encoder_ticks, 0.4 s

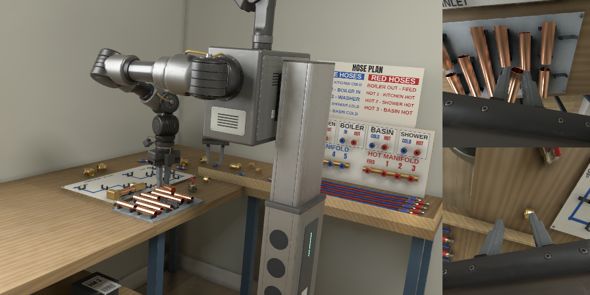R joints 93 41 -119 132 -67 -16 -126, 370 -271 92, 0 0 -100, 84 55 0, 42. L joints 92 2 -120 117 -63 -11 6, 369 59 66, 0 0 -100, -27 -96 0, 20. Torso joints 773. Base. Camera -640 1303 542, 52 -83 -20, -84 -54 7
3110,2512,692,3548,1281,1870,613,42,3091,2073,686,3376,1337,1919,2112,20,773,0,0,2048

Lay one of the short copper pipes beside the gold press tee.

3106,2512,691,3545,1282,1867,610,42,3107,2028,672,3259,1372,1987,1846,0,775,0,0,2048
